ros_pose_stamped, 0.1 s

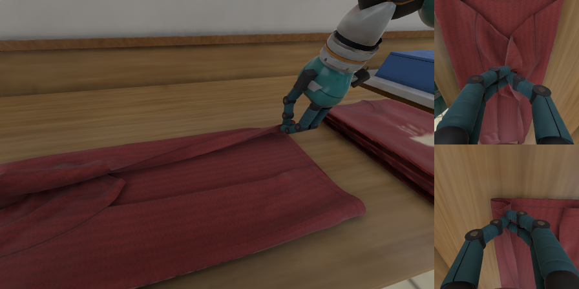R 481 -168 857, 30 8 -95, -92 -22 -31, 0, tips 0 -4 146, 12 6 147, -12 7 146. L 287 295 897, 17 2 -98, 97 18 17, 0, tips 0 7 146, 12 -2 146, -12 -3 147. Base. Head 0 42. Camera 192 0 1050, 74 0 -67, 0 -100 0
right_pose: {position: {x: 0.4808, y: -0.1679, z: 0.8569}, orientation: {x: -0.776, y: 0.611, z: -0.093, w: 0.127}}
right_gripper: {position: 0.0000}
right_thumb: {thumb_x: 0.0000, thumb_y: -0.0043, thumb_z: 0.1461}
right_index: {index_x: 0.0115, index_y: 0.0061, index_z: 0.1466}
right_middle: {middle_x: -0.0115, middle_y: 0.0069, middle_z: 0.1464}
left_pose: {position: {x: 0.2875, y: 0.2954, z: 0.8969}, orientation: {x: 0.636, y: 0.767, z: 0.064, w: 0.060}}
left_gripper: {position: 0.0000}
left_thumb: {thumb_x: 0.0000, thumb_y: 0.0071, thumb_z: 0.1456}
left_index: {index_x: 0.0115, index_y: -0.0018, index_z: 0.1464}
left_middle: {middle_x: -0.0115, middle_y: -0.0035, middle_z: 0.1470}
base: {forward: 0.0000, left: 0.0000, turn_left: 0.000}
head: {pan: -0.001, tilt: 0.733}

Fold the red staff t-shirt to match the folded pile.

right_pose: {position: {x: 0.4769, y: -0.1688, z: 0.8519}, orientation: {x: -0.775, y: 0.610, z: -0.094, w: 0.134}}
right_thumb: {thumb_x: 0.0000, thumb_y: 0.0238, thumb_z: 0.1270}
right_index: {index_x: 0.0115, index_y: -0.0151, index_z: 0.1353}
right_middle: {middle_x: -0.0115, middle_y: -0.0145, middle_z: 0.1352}
left_pose: {position: {x: 0.2804, y: 0.2986, z: 0.8869}, orientation: {x: 0.630, y: 0.772, z: 0.065, w: 0.053}}
left_thumb: {thumb_x: 0.0000, thumb_y: -0.0207, thumb_z: 0.1280}
left_index: {index_x: 0.0115, index_y: 0.0184, index_z: 0.1344}
left_middle: {middle_x: -0.0115, middle_y: 0.0197, middle_z: 0.1337}
base: {forward: -0.0001, left: 0.0000, turn_left: 0.000}
